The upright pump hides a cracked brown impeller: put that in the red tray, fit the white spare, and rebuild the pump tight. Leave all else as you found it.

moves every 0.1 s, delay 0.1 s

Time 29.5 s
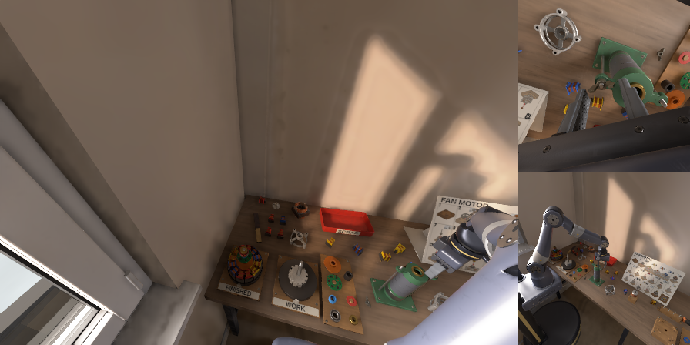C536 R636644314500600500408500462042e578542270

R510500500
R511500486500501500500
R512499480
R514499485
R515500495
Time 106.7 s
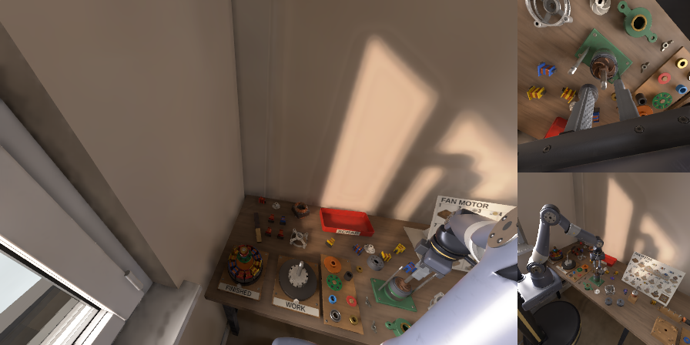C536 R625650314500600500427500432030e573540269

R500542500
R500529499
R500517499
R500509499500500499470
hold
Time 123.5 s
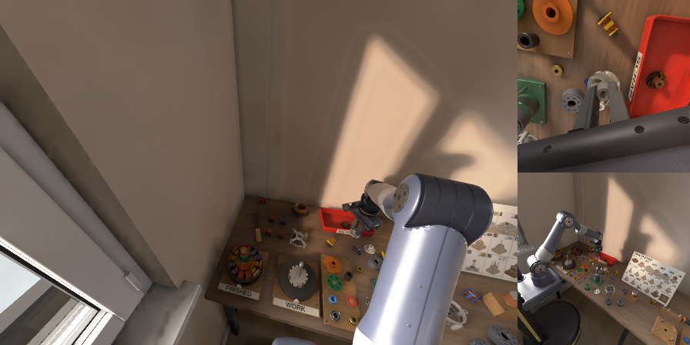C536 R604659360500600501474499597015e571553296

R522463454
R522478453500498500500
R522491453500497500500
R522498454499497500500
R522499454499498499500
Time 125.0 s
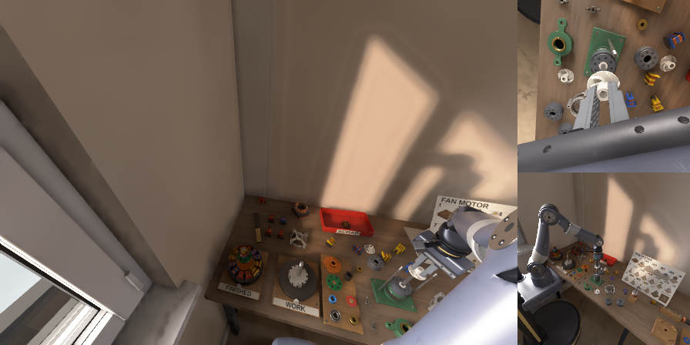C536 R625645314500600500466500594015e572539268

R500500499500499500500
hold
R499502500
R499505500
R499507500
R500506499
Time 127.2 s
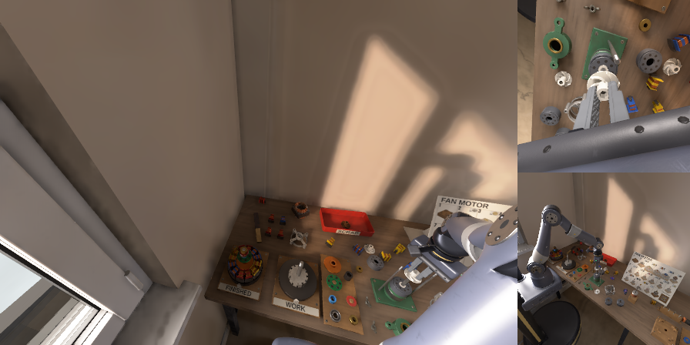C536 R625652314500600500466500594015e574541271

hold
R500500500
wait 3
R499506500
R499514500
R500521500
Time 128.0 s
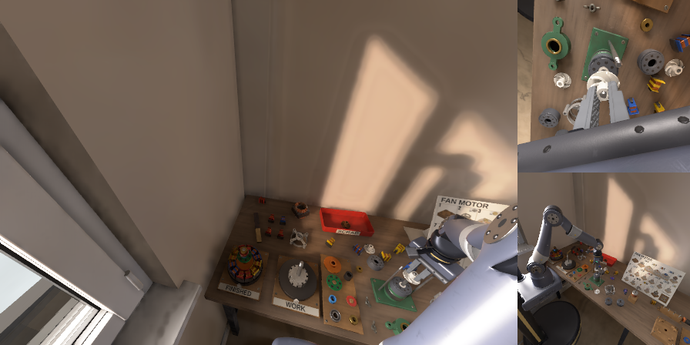C536 R625655314500600500466500594015e576542272

R500524500
R500525500
R500522500
R500516500
R500510500
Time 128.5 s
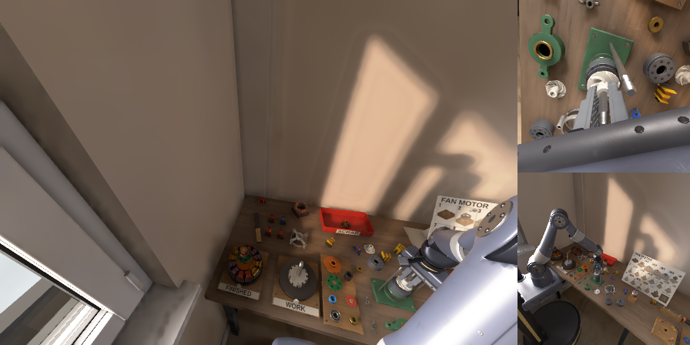C536 R625667314500600500466500594015e581546277

R500505500
hold
hold
R500501500500500500515
hold
hold
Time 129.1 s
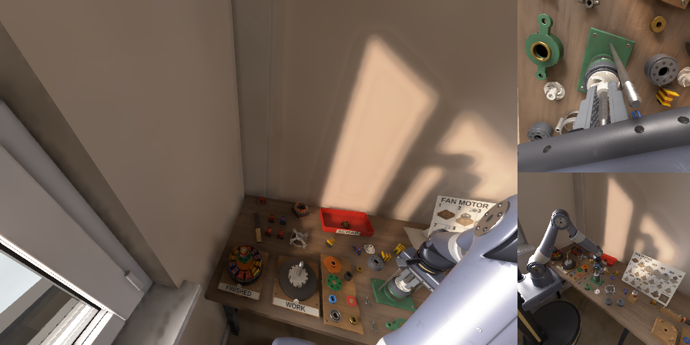C536 R625668314500600500466500594021e582547277

hold
hold
hold
R499492499
R499481499
R500466500
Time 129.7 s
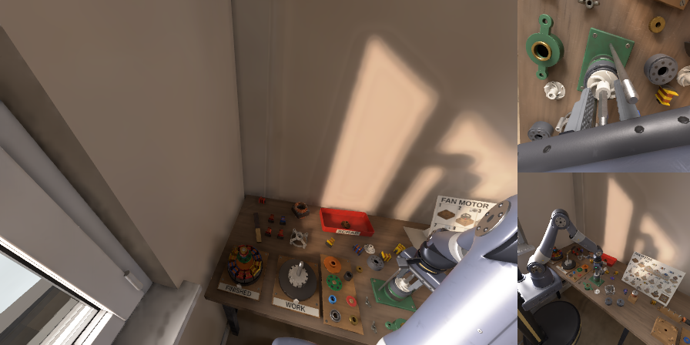C536 R625665314500600500466500594030e580545276

R500455500
R500452499
R501455498500499500540
R506469496500495500500
R513482494500489500500
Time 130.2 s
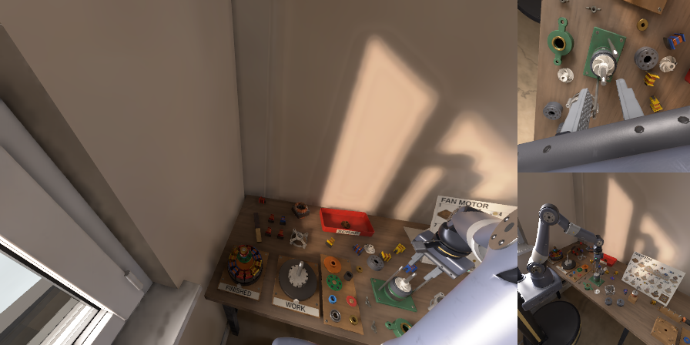C536 R626642314500600501463500593045e571539267

R522493490499483500500
R529498486499477500500
R537500483500470500500
R544500480500464500500
R548500478500460499500
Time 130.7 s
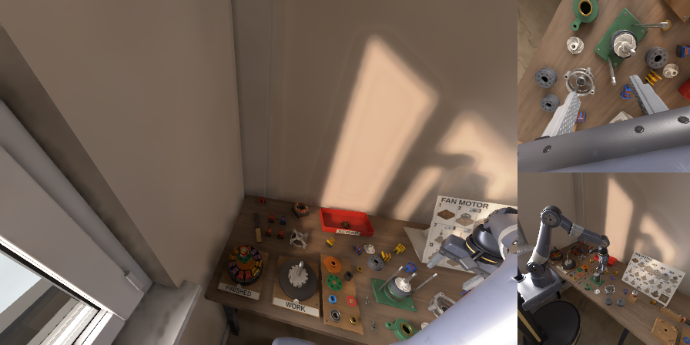C536 R643640306499600500424499565070e580542267

R552501476500457499500
R552505476499457499500
R552513476499457499500
R551527477500458499500
R550541477500459500500
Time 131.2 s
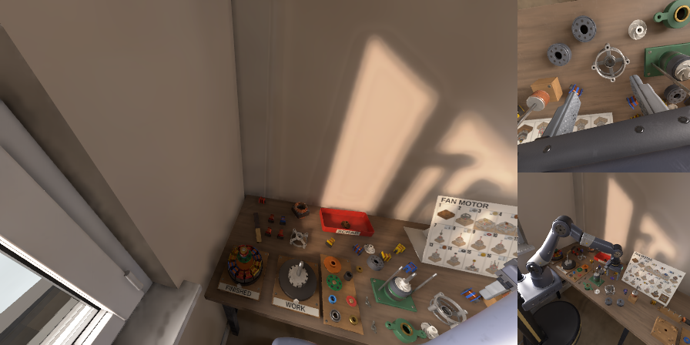C536 R669645294500600500400500498070e595550266

R544550480500463499500
R538553483500468499500
R530553487500474499500
R522550490500481499500
R513538494500488499500
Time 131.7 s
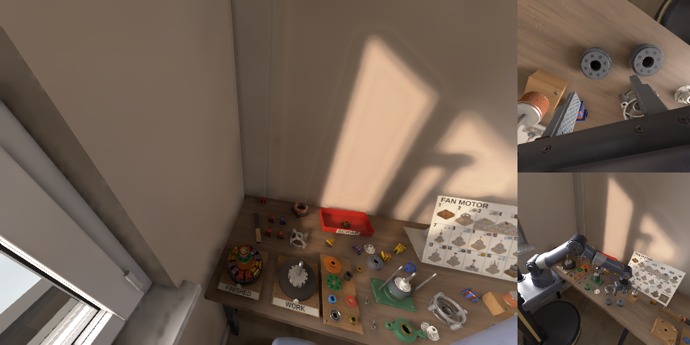C536 R690672285499600500418499442070e616572265

R506523497500494499500
R502510500
R500503500
hold
hold
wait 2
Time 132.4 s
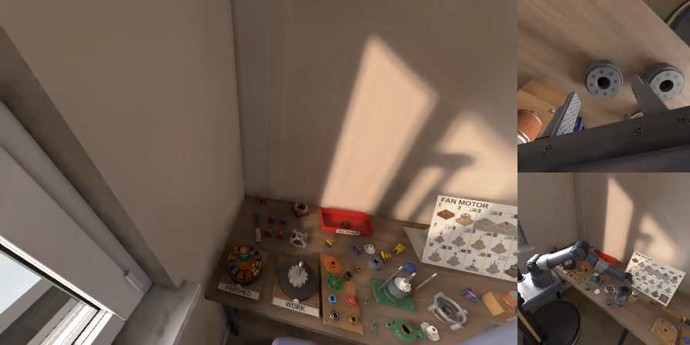C536 R693681284499600500423500436070e622580265

R498499501
hold
hold
hold
R500506499
R500513499
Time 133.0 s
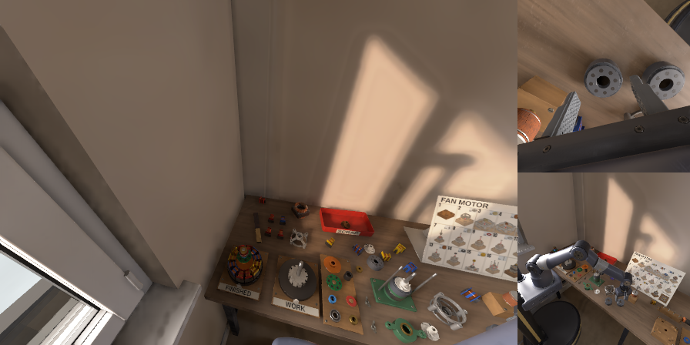C536 R692682284500600500423500436070e622580265

R500519499
R499519500
R499514500
R499508500500500500460
R499503500500500500460
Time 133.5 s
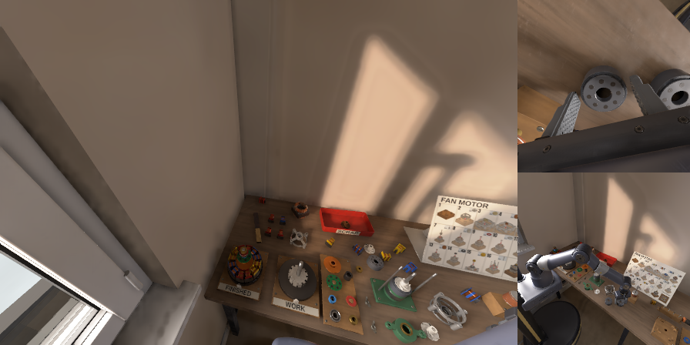C536 R692691284499600500423500436064e624585266

R499500500500500499460
R499499500500500499490
R499499500500500500490
R499499500500500500490
hold
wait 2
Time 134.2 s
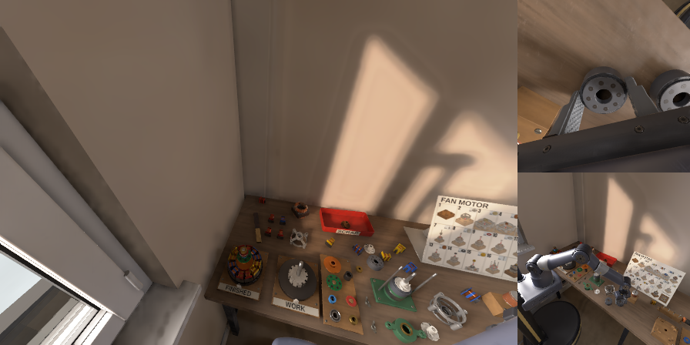C536 R692691284500600500423500436057e624585266

hold
R500490499
R499479499
R498463500
R496451501
R490444504
R482443507
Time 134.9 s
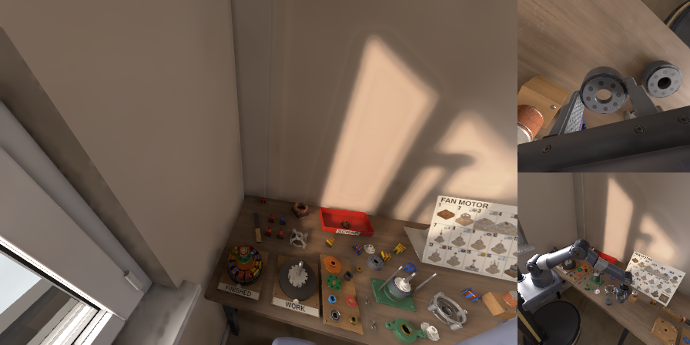C536 R692673284500600500423500436057e617573265

R473441511
R465443515500499501500
R456447519
R450454522
R445470524
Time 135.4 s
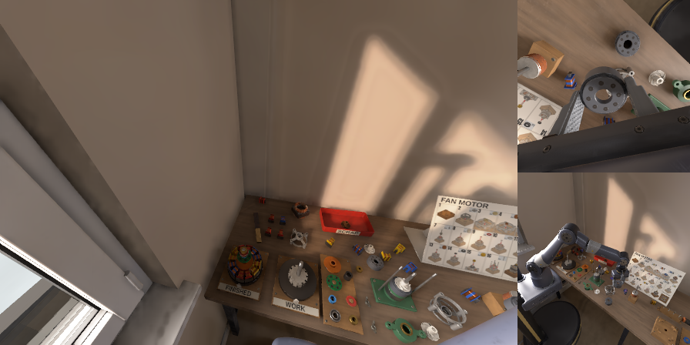C536 R674644292500600500424500435057e597552265

R444486524
R444495524
R445498525500499500500
R447500524
R451500521
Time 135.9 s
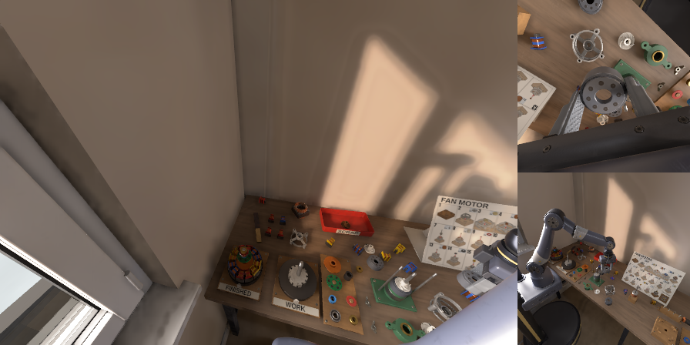C536 R645638305501600500424500435057e578541266

R457500518
R466500515
R476503511
R484509507
R492524503
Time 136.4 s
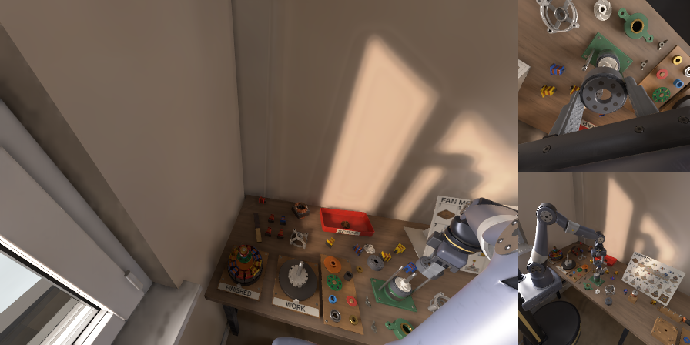C536 R626639314500600500424500435057e570538267

R497539501
R500547500
R500547500
R500536499
R500522499
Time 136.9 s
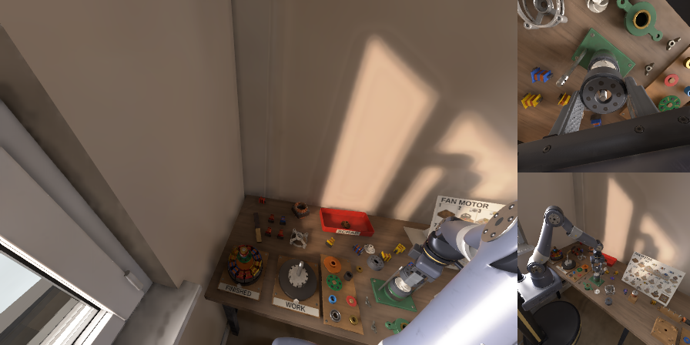C536 R625660314500600500424500435057e578544275

R500509499
hold
R500499500
hold
hold
hold
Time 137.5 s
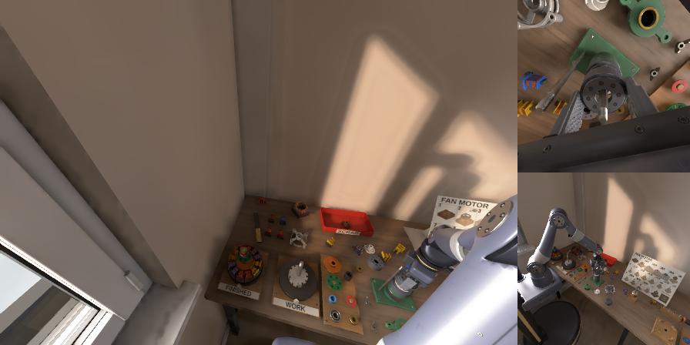C536 R625664314500600500424500435057e580545276

R500500499
R501500499
hold
R500499499
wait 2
R500503500
R500506500
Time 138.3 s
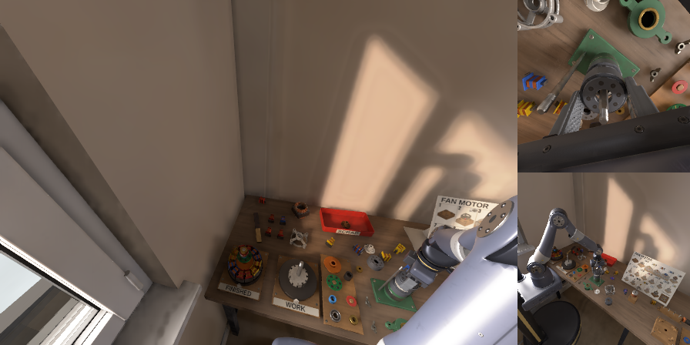C536 R625665314500600500424500435057e580545276

R500508499
R499509499
R499509499
R500506500
R500503500
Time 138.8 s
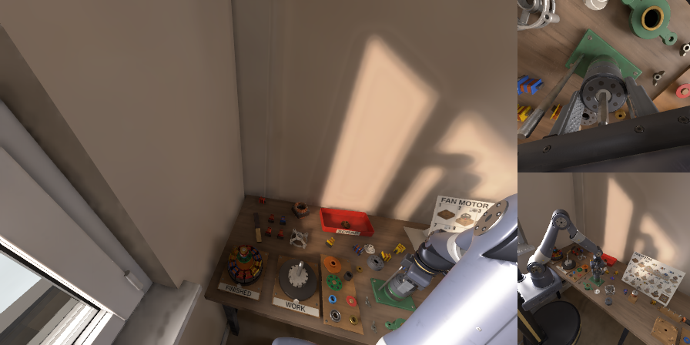C536 R625669314500600500424500435057e582547278

hold
hold
R500500499500500500513
hold
hold
R500500500
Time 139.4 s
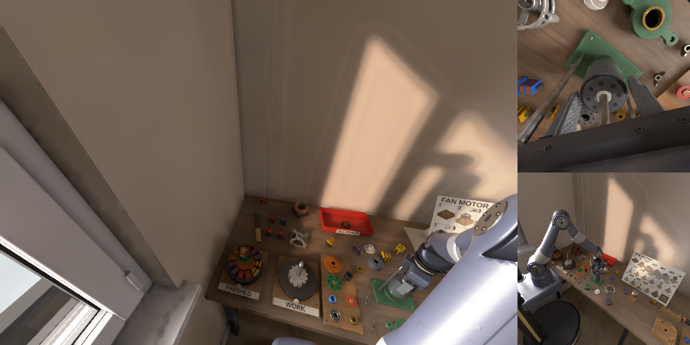C536 R625670314500600500424500435070e582547278

hold
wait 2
R499492499
R499482499
R500467500
R500457500
